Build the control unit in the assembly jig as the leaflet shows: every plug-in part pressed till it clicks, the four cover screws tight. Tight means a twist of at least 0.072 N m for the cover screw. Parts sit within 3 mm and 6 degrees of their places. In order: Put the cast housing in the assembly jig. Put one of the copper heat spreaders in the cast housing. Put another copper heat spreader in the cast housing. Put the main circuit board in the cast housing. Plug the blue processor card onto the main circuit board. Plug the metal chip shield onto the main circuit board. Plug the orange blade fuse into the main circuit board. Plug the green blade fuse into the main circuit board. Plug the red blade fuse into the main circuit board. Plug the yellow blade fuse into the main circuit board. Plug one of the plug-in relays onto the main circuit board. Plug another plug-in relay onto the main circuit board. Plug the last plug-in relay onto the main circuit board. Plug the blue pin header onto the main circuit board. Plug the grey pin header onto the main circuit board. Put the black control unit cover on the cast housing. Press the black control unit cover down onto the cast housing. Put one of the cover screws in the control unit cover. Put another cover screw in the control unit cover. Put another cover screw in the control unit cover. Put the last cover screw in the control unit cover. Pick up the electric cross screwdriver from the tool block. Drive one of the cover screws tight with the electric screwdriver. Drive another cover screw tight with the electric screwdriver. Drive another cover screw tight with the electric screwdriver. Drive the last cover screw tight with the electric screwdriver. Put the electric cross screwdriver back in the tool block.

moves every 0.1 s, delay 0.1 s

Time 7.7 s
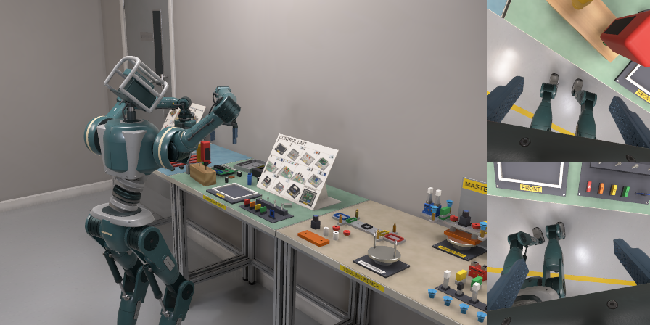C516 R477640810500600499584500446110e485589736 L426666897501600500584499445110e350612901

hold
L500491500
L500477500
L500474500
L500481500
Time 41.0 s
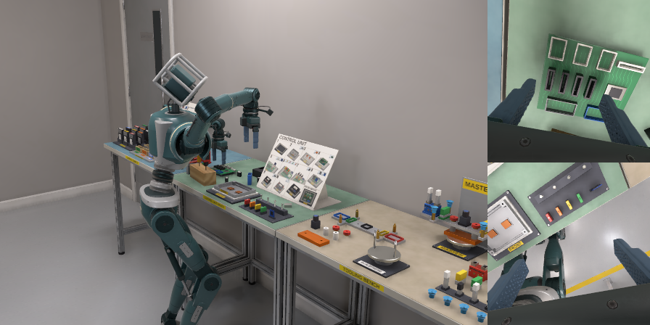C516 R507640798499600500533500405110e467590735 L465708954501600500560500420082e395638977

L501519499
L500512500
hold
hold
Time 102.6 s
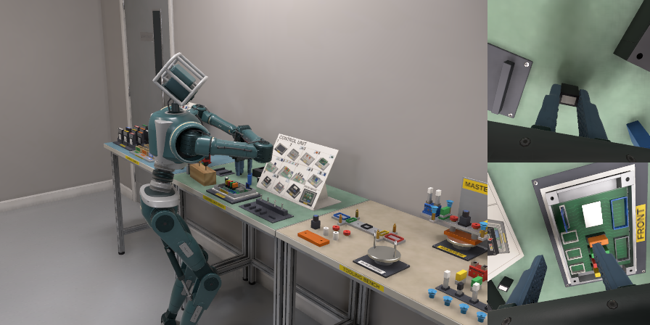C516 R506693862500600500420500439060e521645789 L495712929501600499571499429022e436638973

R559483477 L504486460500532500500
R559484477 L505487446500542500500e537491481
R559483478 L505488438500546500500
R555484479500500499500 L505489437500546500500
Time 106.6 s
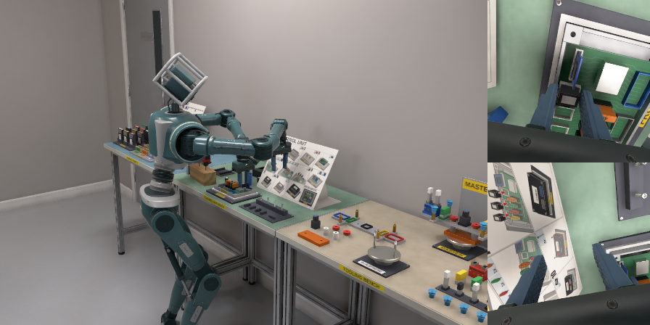C516 R543683848500600500420500439060e520639777 L500710864501600499420500440029e477638934

L501481501500499500500
L505480512499493499500
L511483526497486497503
L517488540495480495500
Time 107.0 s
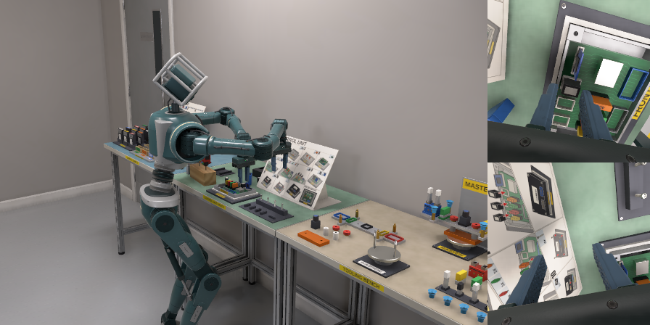C516 R543683848500600501420500439060e520639777 L502703867502600498424501434029e474634940

L522493549494475494500
L524497553495472493500
L525501553496472492500
L526506551497473491500
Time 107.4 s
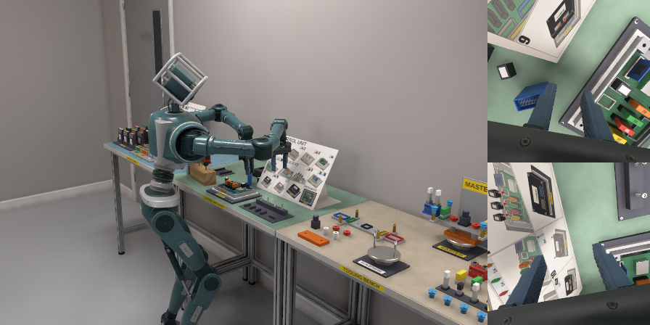C516 R542683848500600501420500439060e520639777 L511700889514599493455500411032e461635956

L527510547498474492500
L519511532499482495500
L509510516499491497500
L503506505
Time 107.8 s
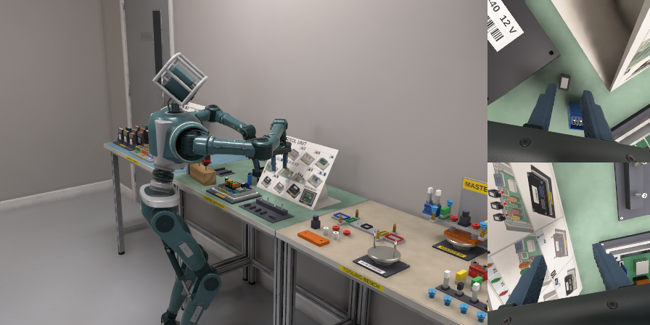C516 R543683848500600500420500439060e520639777 L521704906525597496485500401032e455638961

hold
hold
hold
hold
L501513498
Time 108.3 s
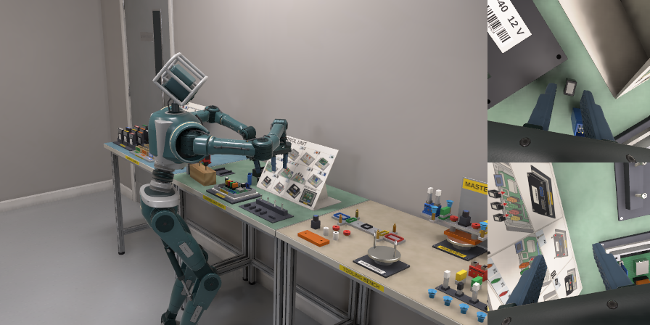C516 R543683848500600500420500439060e520639777 L521705907526596496487500401032e455638962

L502525496
L501525497
L501517499500501499500
L500509500
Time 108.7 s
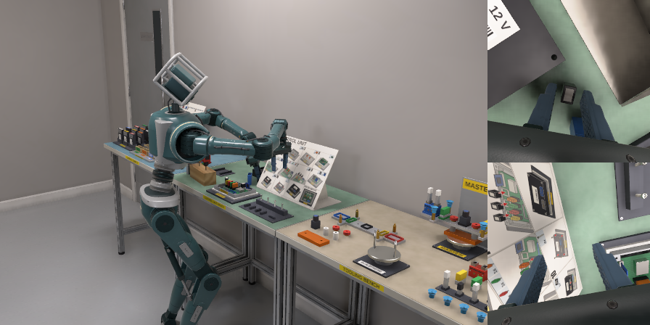C516 R543683848500600500420500439060e520639777 L522714905526596496486500401032e457643960

hold
hold
L500500500500500500476
hold
hold
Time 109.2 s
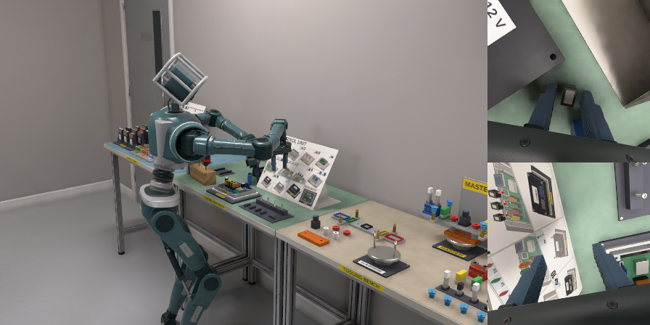C516 R542683848500600500420500439060e520639777 L522715906527596496486500401022e456643960

hold
hold
hold
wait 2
L500493499
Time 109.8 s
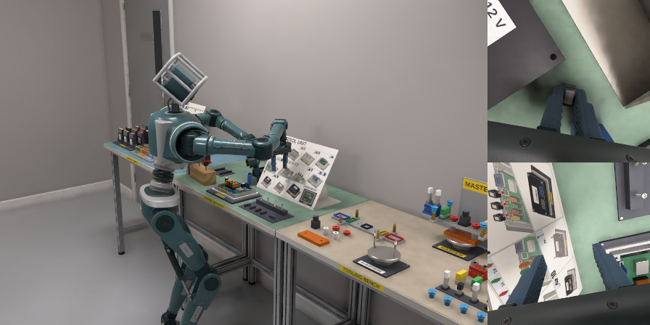C516 R542683848500600500420500439060e520639777 L522715906527596496486500401015e456643960

L499485499500498501500
L496475495500495501500e502485499
L491467488500491500500e504481498
L483465478500485500500e508481493
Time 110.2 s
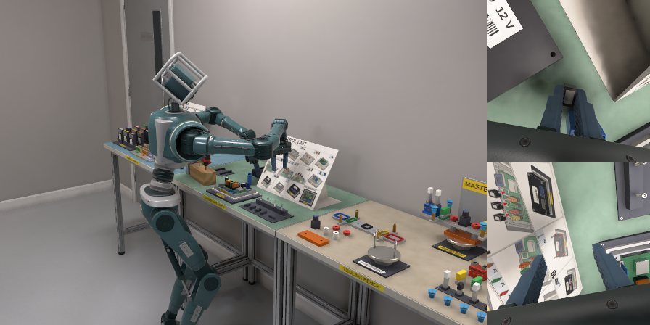C516 R543683849500600501420501439060e520639777 L520705903526596498493500400015e457637960

L475470468500478500500
L470483461500474500500
L466498456500472500500
L466507454500471500500
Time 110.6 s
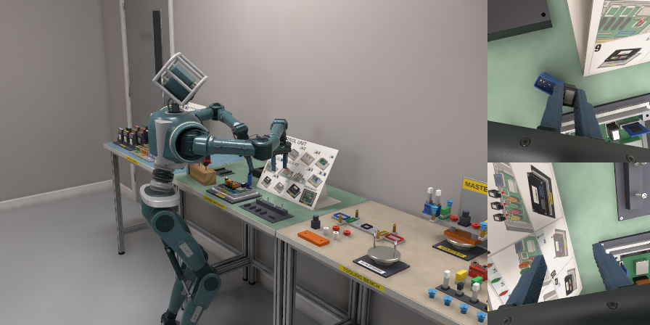C516 R542683848500600500420500439060e520639777 L507697886525596507530500405015e466633952

L468510456500473500500
L475512466500479501500
L483513478499486501500
L492514490499493500500
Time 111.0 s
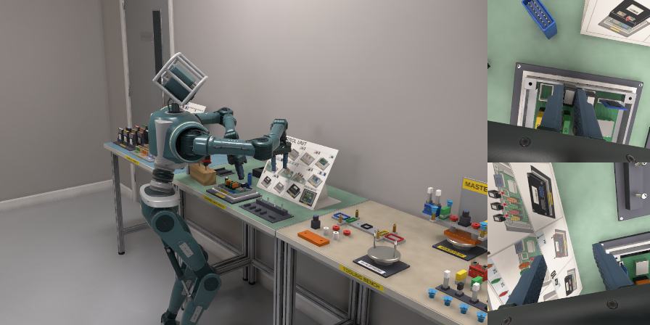C516 R543683848500600500420500439060e520639777 L496702871521597515558500419015e476638937

L497513497
L500507500
L500502500
hold
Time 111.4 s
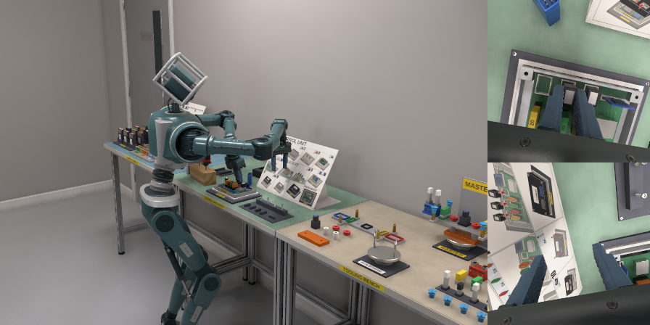C516 R542683848500600500420500439060e520639777 L495706871521597515560500420015e476640936

L500500500
hold
L500501501
L500503501
L500505501
L500505500
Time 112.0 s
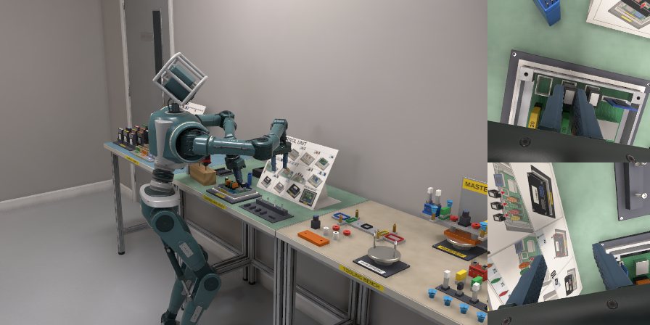C516 R542683848500600500420500439060e520639777 L495707871521597515560500420015e476641936

L500505500
L500506500
L500507500
L500508500
